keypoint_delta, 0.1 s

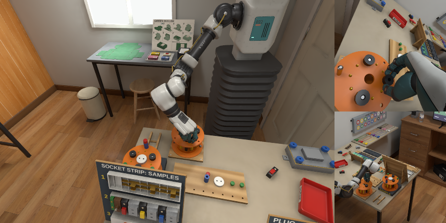R 63 572 489, -1 100 1, 85 1 -53, 20, tips 15 30 124, 24 65 125, 6 65 125, -10 40 61, -21 39 55. Base. Camera 685, -2 65 76, 100 4 0

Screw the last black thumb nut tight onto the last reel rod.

R500501501523500499481500501t503515495i499493498m499491497r500500497l500500498 B500500500
